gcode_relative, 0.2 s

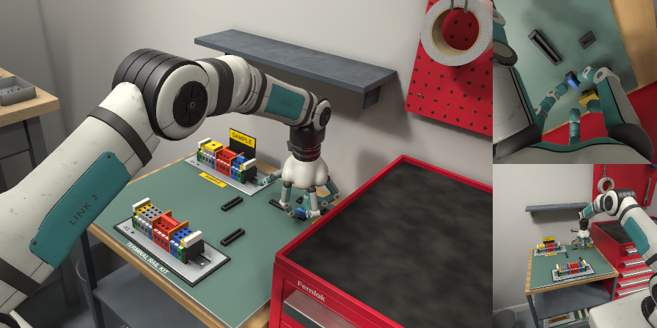R 767 -17 38, 7 -1 -100, -8 -100 1, 103, tips 0 -125 123, 19 -6 147, 16 22 108, -16 22 108, -19 -7 147. Base. Camera 4 -411 650, 70 51 -50, 61 -80 3

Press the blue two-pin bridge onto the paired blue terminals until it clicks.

G91 G1 X0.0 Y0.0 Z0.0 A0.0 B0.0 C0.0 S102.7
M100 (index) -4.1 0.9 0.0
M100 (little) 4.1 1.9 0.0
